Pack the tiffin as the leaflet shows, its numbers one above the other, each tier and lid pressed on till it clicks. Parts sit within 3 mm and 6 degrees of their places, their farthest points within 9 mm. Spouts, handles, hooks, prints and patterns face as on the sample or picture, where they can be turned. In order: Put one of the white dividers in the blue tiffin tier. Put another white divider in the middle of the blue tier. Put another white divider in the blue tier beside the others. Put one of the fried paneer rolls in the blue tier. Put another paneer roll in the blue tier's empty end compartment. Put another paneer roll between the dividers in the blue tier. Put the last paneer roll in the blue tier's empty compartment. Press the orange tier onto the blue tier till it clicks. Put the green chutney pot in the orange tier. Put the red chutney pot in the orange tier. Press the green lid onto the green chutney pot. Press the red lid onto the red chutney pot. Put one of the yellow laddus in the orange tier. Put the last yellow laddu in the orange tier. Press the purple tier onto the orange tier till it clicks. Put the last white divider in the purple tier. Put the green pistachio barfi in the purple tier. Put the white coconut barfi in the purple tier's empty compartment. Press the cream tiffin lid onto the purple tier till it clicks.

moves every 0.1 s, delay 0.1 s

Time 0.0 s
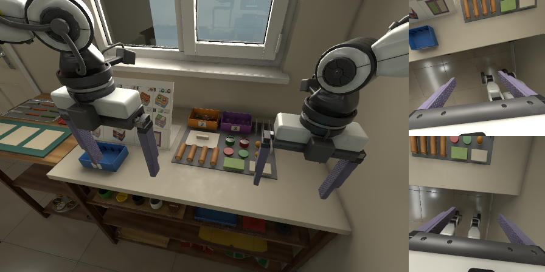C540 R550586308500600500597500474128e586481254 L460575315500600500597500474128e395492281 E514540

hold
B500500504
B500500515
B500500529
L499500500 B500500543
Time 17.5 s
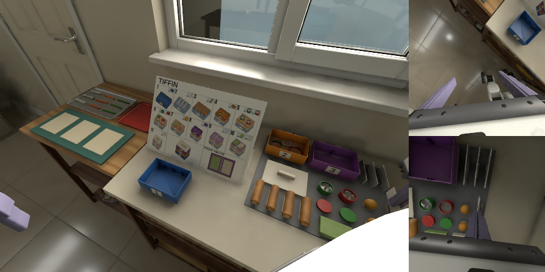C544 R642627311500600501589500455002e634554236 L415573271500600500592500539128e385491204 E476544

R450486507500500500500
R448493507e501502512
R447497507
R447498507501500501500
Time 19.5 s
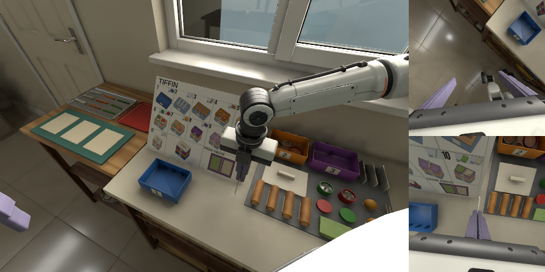C544 R528618328503600504589499455002e596526316 L415573271500600500592500539128e385491204 E476544

R448501507e449495516
R447501508
R447503508501500500500
R448504508
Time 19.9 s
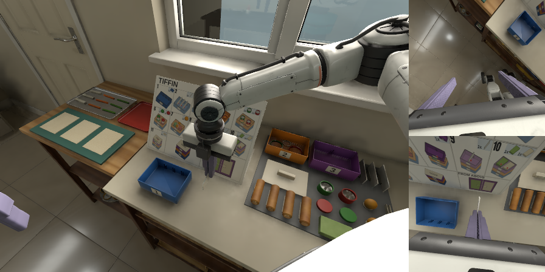C544 R504618331503600504590499456002e573524324 L415573271500600500592500539128e385491204 E476544

R449505507
R452507506501499501500
R466512505
R482515504e479507497
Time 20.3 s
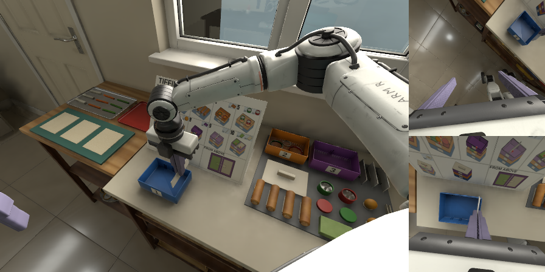C544 R480621335504600505590499456002e547531325 L415573271500600500592500539128e385491204 E476544

R493511503501500501500e491503499 Le499499500
hold
hold
hold
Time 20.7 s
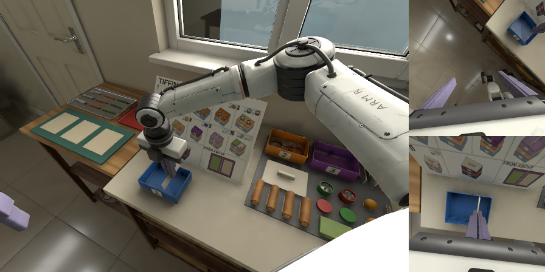C544 R476625336503600506590500456002e545532324 L415573271500600500592500539128e384491204 E476544

R503498499
R505497497
R503500498
R501503500500500499500
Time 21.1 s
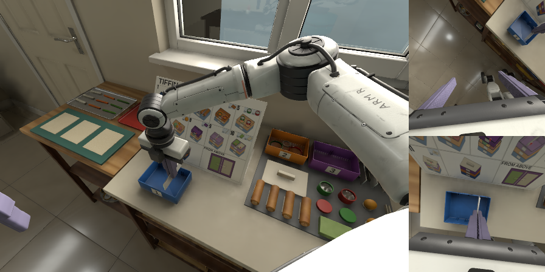C544 R478625335503600506590500456002e546531325 L415573271500600500592500539128e384491204 E476544

hold
hold
hold
R500504500
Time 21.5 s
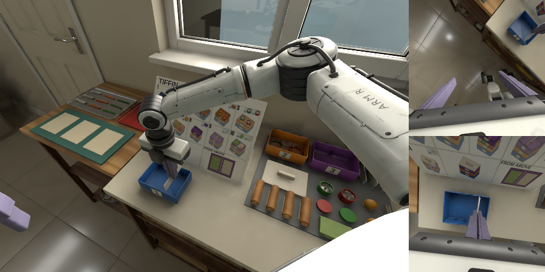C544 R478625335504600506590499456002e545532324 L415573271500600500592500539128e384491204 E476544

R500508499501499501500
R499507498
R499504498500500500500
R499503499
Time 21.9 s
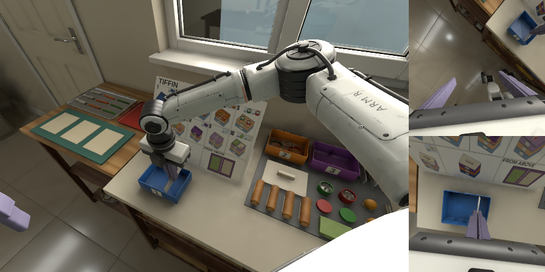C544 R477628334503600507590501457002e546533324 L415573271500600500592500539128e384491204 E476544

R500505500
R500508500496500502500
R501509501494500503500
R501506501495500502500
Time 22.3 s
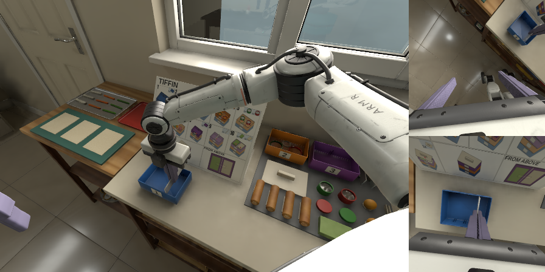C544 R478631335501600502590500457002e546536325 L415573271500600500592500539128e384491204 E476544

hold
hold
R500502500
R500504500500501501500
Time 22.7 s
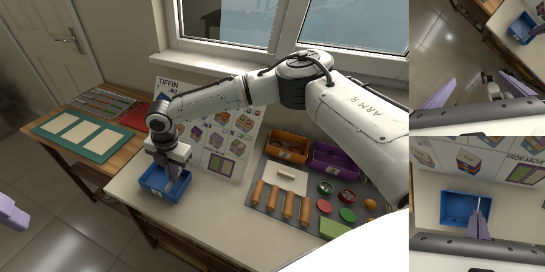C544 R478631335500600500590500457002e547537325 L415573271500600500592500539128e384491204 E476544

R500507500
R501509500
R501507500
hold
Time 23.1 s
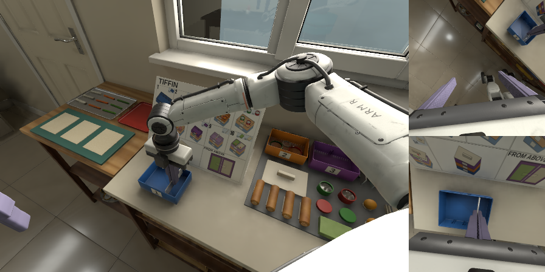C544 R478634335499600500590501456002e547538325 L415573271500600500592500539128e384491204 E476544

hold
hold
R500507500
R500513500
R500514500
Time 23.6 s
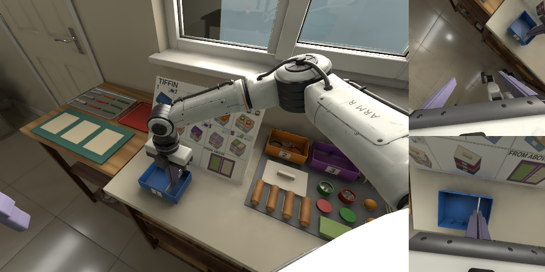C544 R478636335499600500590501456002e546540325 L415573271500600500592500539128e384491204 E476544

R500512500500500500511
R500507500
R501504500
hold
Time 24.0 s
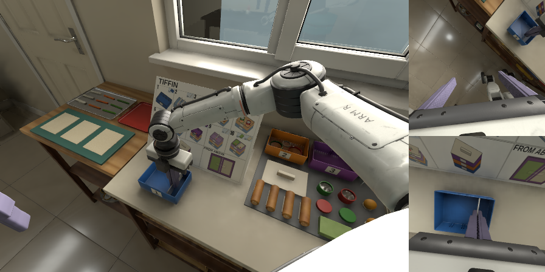C544 R478639335500600500590500456013e546542324 L415573271500600500592500539128e384491204 E476544

hold
hold
hold
R500490500
R502479500e502486502
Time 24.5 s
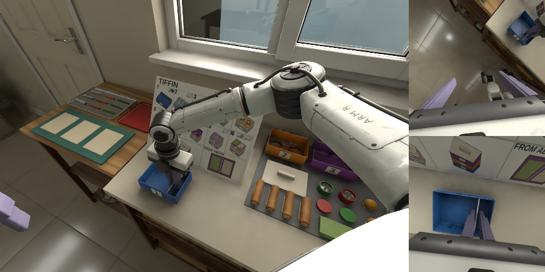C544 R478640335499600500590501456013e546542324 L415573271500600500592500539128e384491204 E476544

R511471500e513479503 Le500500499
R522468501
R536474502
R547484501499499499503
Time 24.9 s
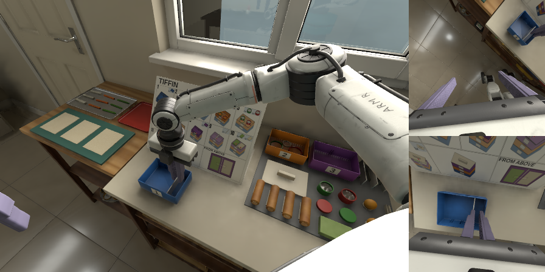C544 R483628335499600501590501456013e553533325 L415573271500600500592500539128e385491204 E476544

R551492501e547490497
R552496502e547493494
R552498502e549495490
R553500502e549496486
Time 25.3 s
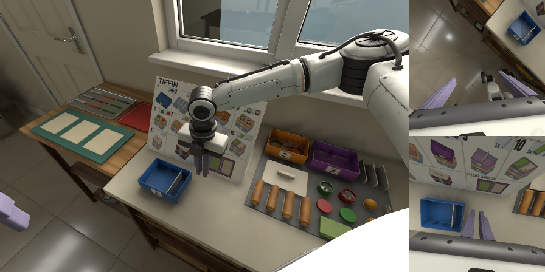C544 R508623335499600500590500457016e580529323 L415574271500600500592500539128e385491204 E476544

R553500502
R552499502
R552499501
R552499502
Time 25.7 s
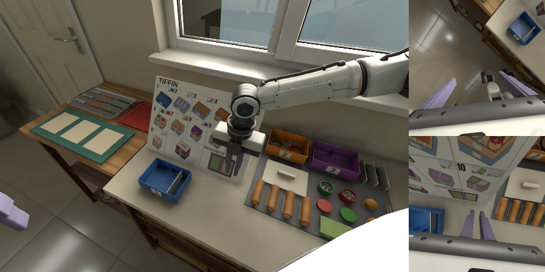C544 R531622336499600500590501457016e602529313 L415573271500600500592500539128e385491204 E476544

R553499502500499499500
R553499502e538503467
R552499502
R552500502
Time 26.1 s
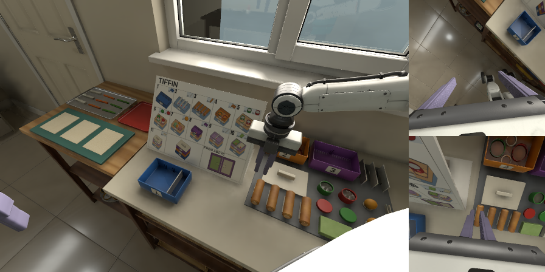C544 R555622336499600500591501458016e619532298 L415573271500600500592500539128e384491204 E476544

R552500502
R552499502
R553499502
R553499502500499500500
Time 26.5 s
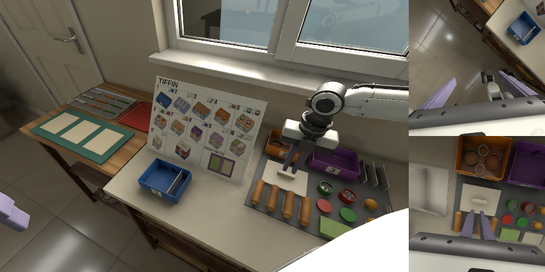C544 R578621337500600500591500458016e629537281 L415573271500600500592500539128e385491204 E476544

R552499502
R552499502
R553499502e507510476
R553499502
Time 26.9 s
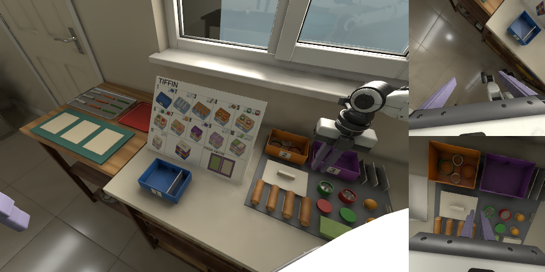C544 R599621337499600500591501459016e633539271 L415573271500600500592500539128e385491204 E476544

R552500502
R552502502
R552502503501499499500
R552503502e501502496
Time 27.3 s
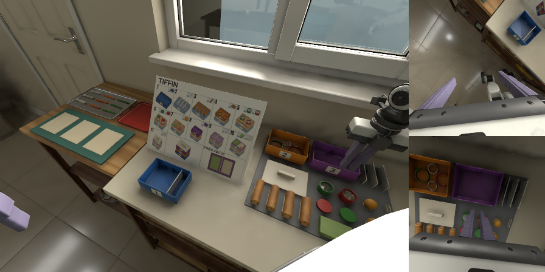C544 R626621338499600500591501459016e635542264 L415573271500600500592500539128e385491204 E476544

R552504502e499504501
R552504503
R551505503
R548507502
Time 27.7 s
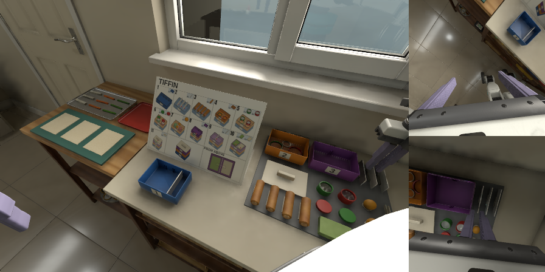C544 R649624338498600500591502459016e634542267 L415574271500600500592500539128e384491204 E476544

R534511502
R519515501
R508510501
R502503501
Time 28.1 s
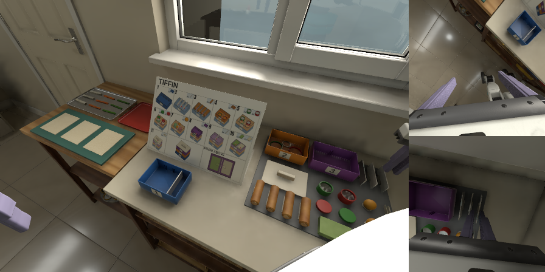C544 R662629338499600500591501459016e633541272 L415574271500600500592500539128e384491204 E476544

hold
hold
R501509499500502499500
R502517499499504499500
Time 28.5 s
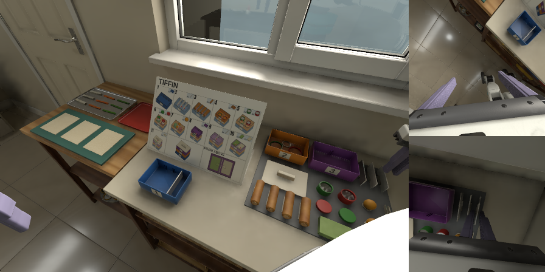C544 R662630339500600500591500458016e632540273 L415574271500600500592500539128e385491204 E476544

R502518500500504499500
R501516500
R500514499
R500511500
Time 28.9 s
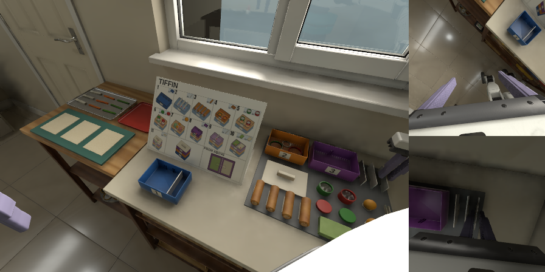C544 R663638338501600500589499455016e631539277 L415574271500600500592500539128e384491204 E476544

R499506500
R500502500
hold
R500500500499500500484
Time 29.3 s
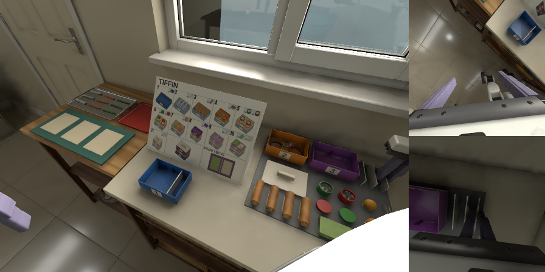C544 R663639338501600500589499455016e631539278 L415574271500600500592500539128e384491204 E476544

hold
hold
hold
hold
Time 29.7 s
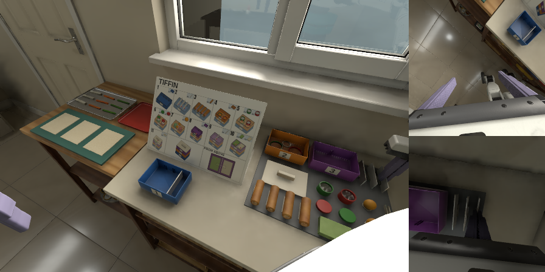C544 R663639338501600500589499455002e630539279 L415574271500600500592500539128e384491204 E476544

hold
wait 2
R500492500
R498484499
R491477492500500501500
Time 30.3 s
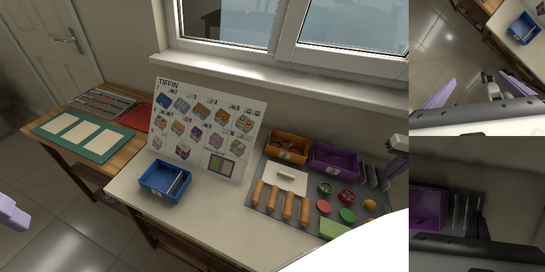C544 R663637338501600500589499455002e631539278 L415574271500600500592500539128e384491204 E476544

R484471485e512506461
R476468481501500500500
R467469480
R457477485500500500500
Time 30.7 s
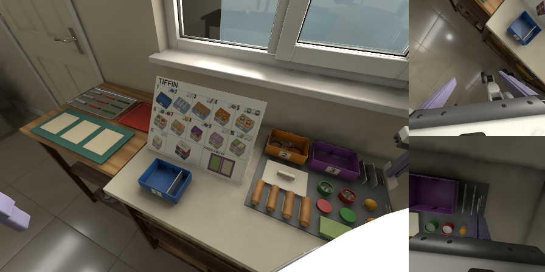C544 R652622331501600501589500455002e636542258 L415573271500600500592500539128e385491204 E476544

R449487490
R446494495e500503494
R445498498500500501500
R444499499
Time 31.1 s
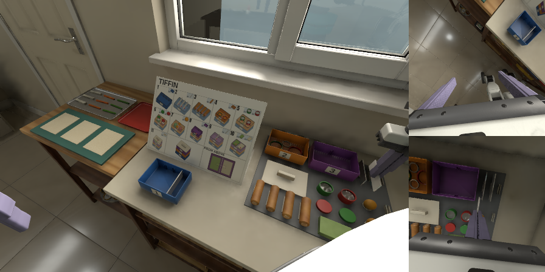C544 R632618329502600501589499455002e636542253 L415574271500600500592500539128e385491204 E476544

R445499498500499501500
R445498499
R445498499e497500520
R446499499500500500500
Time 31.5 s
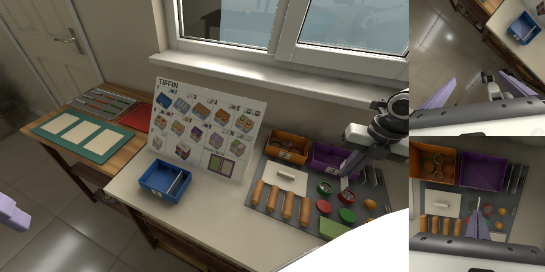C544 R605618328502600502590499456002e636541260 L415574271500600500592500539128e385491205 E476544

R446499500
R446499499
R446498499500500501500
R446498499
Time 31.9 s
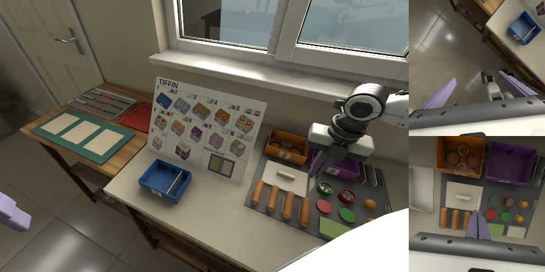C544 R580617328503600502590499456002e632538275 L415574271500600500592500539128e384491204 E476544

R446498499501500501500
R447498499
R447498499
R446498500500500500500e465488544
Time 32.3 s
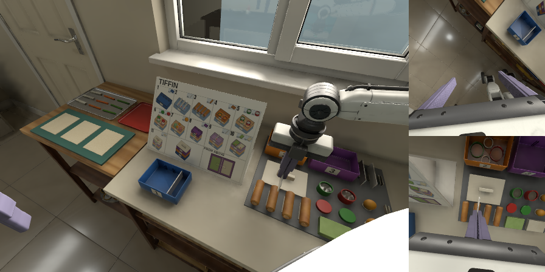C544 R556616328503600503590499456002e621534294 L415574271500600500592500539128e384491205 E476544

R446498500
R447497500
R447498499501499501500
R446499499
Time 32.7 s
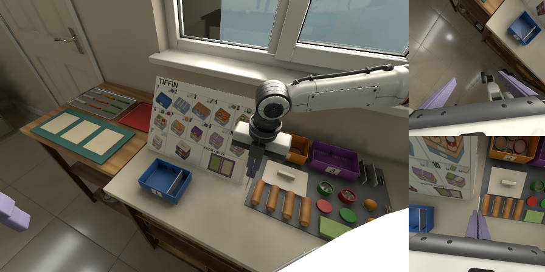C544 R535615328503600504590499456002e607530309 L415573271500600500592500539128e385491204 E476544

R446499501e449495526
R446500503e447496522
R447502504501500500500e449498517
R448505506
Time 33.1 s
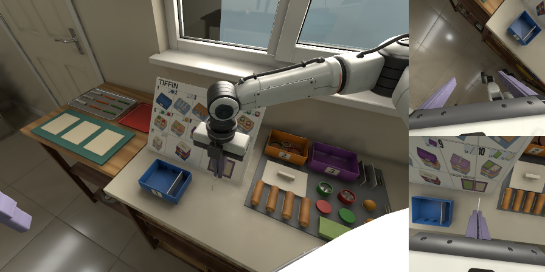C544 R511616329503600504590499456002e585529321 L415574271500600500592500539128e385491205 E476544

R448506509
R448507511501500501500
R449509512
R450510513
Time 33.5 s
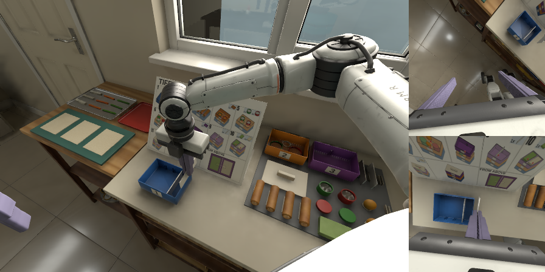C544 R485619334504600505590499456002e555532326 L415574271500600500592500539128e385491204 E476544

R453511512e453510494
R467514509e465508494
R482516506502499500500e480510495 Le499503499
R493511504e492507497
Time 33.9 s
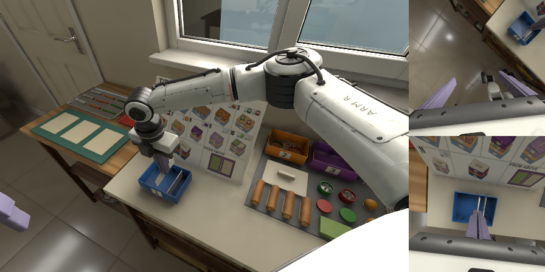C544 R470624338504600506590499456002e539536323 L415573271500600500592500539128e385491204 E476544

hold
hold
hold
hold
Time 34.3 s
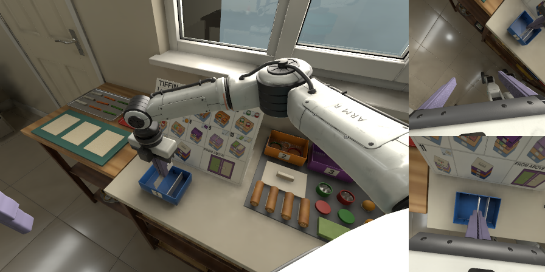C544 R469628338504600506590499457002e538539323 L415575271500600500592500539128e384492205 E476544

hold
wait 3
R501504502500501501500 Le501506498
R501507502
R500506500
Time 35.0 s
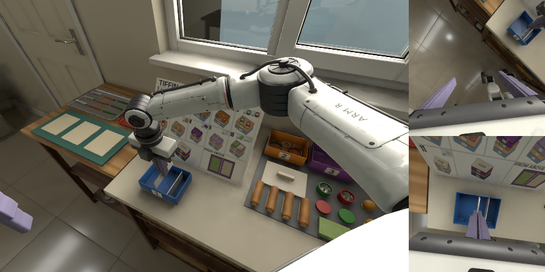C544 R470627339503600506590500456002e539539323 L415574271500600500592500539128e384491204 E476544

R499503499
R499504498
R500506499499500500500
R500508501496500502500
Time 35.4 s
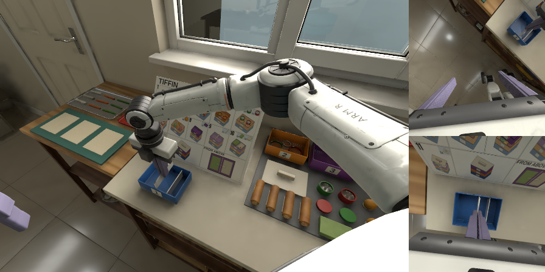C544 R469628338503600506590500456002e539540323 L415573271500600500592500539128e384491204 E476544

R500508502494500503500
R501506501496500502500
hold
R501502501500500500500
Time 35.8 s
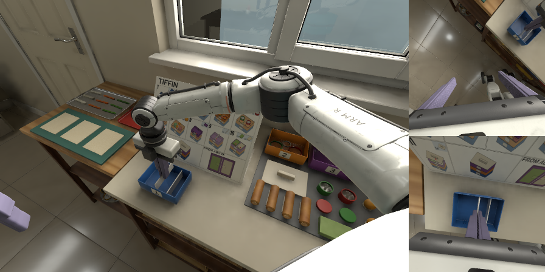C544 R469631339500600500590500456002e540543323 L415573271500600500592500539128e384491204 E476544

hold
hold
R500502501
R500503501
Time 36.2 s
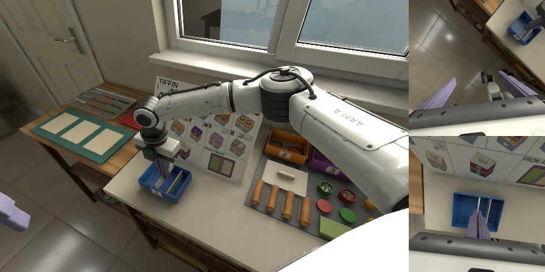C544 R469631339500600500590500456002e540543323 L415573271500600500592500539128e384491204 E476544

R500506500
R501509500
R501507501
hold
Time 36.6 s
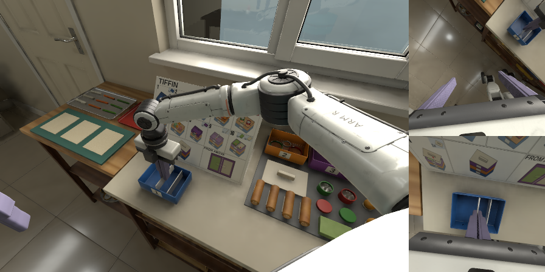C544 R470634339500600500590500456002e540544323 L415573271500600500592500539128e384491204 E476544

R500502500
hold
R500502500
R500507500
